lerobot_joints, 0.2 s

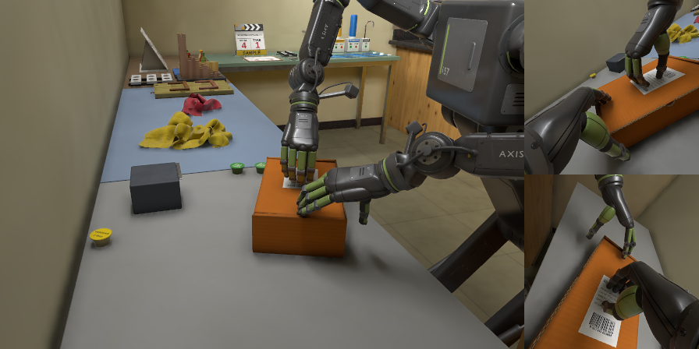R joints 116 -7 -144 88 1 14 119, 447 104 98, -1 -4 -100, 19 98 -4, 24, tips 15 27 125, 21 66 125, 4 66 125, -13 67 121, -27 69 109. L joints 16 79 -42 126 41 -26 54, 416 242 86, 16 -35 -92, -95 21 -24, 96, tips 15 12 123, 21 -106 124, 4 -107 125, -12 -107 122, -28 -105 102. Torso joints 440. Base. Camera 583 891 454, -4 -91 -41, -100 5 0
{"right_j1.pos": 116.4, "right_j2.pos": -6.8, "right_j3.pos": -143.7, "right_j4.pos": 87.6, "right_j5.pos": 1.3, "right_j6.pos": 13.9, "right_j7.pos": 118.6, "right_grip.pos": 25, "right_thumb_x.pos": 15.0, "right_thumb_y.pos": 27.1, "right_thumb_z.pos": 124.6, "right_index_x.pos": 21.2, "right_index_y.pos": 65.9, "right_index_z.pos": 124.8, "right_middle_x.pos": 3.9, "right_middle_y.pos": 66.2, "right_middle_z.pos": 124.6, "right_ring_x.pos": -12.7, "right_ring_y.pos": 66.8, "right_ring_z.pos": 121.2, "right_little_x.pos": -27.4, "right_little_y.pos": 69.0, "right_little_z.pos": 109.1, "left_j1.pos": 16.4, "left_j2.pos": 79.4, "left_j3.pos": -41.8, "left_j4.pos": 125.8, "left_j5.pos": 40.6, "left_j6.pos": -25.8, "left_j7.pos": 53.7, "left_grip.pos": 100, "left_thumb_x.pos": 15.1, "left_thumb_y.pos": 12.4, "left_thumb_z.pos": 122.8, "left_index_x.pos": 20.9, "left_index_y.pos": -105.7, "left_index_z.pos": 124.1, "left_middle_x.pos": 4.0, "left_middle_y.pos": -106.8, "left_middle_z.pos": 125.4, "left_ring_x.pos": -12.4, "left_ring_y.pos": -106.8, "left_ring_z.pos": 121.9, "left_little_x.pos": -28.1, "left_little_y.pos": -104.6, "left_little_z.pos": 102.1, "t1.pos": 439.9, "forward.pos": 0.0, "left.pos": 0.0, "turn_left.pos": 0.0}

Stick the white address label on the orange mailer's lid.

{"right_j1.pos": 115.8, "right_j2.pos": -7.6, "right_j3.pos": -143.8, "right_j4.pos": 86.6, "right_j5.pos": 1.4, "right_j6.pos": 14.2, "right_j7.pos": 118.8, "right_grip.pos": 30, "right_thumb_x.pos": 14.8, "right_thumb_y.pos": 27.2, "right_thumb_z.pos": 124.6, "right_index_x.pos": 21.4, "right_index_y.pos": 71.9, "right_index_z.pos": 125.9, "right_middle_x.pos": 3.2, "right_middle_y.pos": 71.1, "right_middle_z.pos": 126.6, "right_ring_x.pos": -12.6, "right_ring_y.pos": 66.9, "right_ring_z.pos": 121.2, "right_little_x.pos": -27.4, "right_little_y.pos": 69.2, "right_little_z.pos": 109.1, "left_j1.pos": 17.0, "left_j2.pos": 79.0, "left_j3.pos": -42.4, "left_j4.pos": 125.3, "left_j5.pos": 42.2, "left_j6.pos": -26.2, "left_j7.pos": 52.4, "left_grip.pos": 100, "left_thumb_x.pos": 15.3, "left_thumb_y.pos": 12.4, "left_thumb_z.pos": 122.6, "left_index_x.pos": 20.8, "left_index_y.pos": -105.3, "left_index_z.pos": 124.2, "left_middle_x.pos": 3.9, "left_middle_y.pos": -106.3, "left_middle_z.pos": 125.2, "left_ring_x.pos": -12.7, "left_ring_y.pos": -105.4, "left_ring_z.pos": 121.7, "left_little_x.pos": -28.2, "left_little_y.pos": -104.6, "left_little_z.pos": 101.7, "t1.pos": 439.6, "forward.pos": 0.1, "left.pos": -0.1, "turn_left.pos": 0.0}
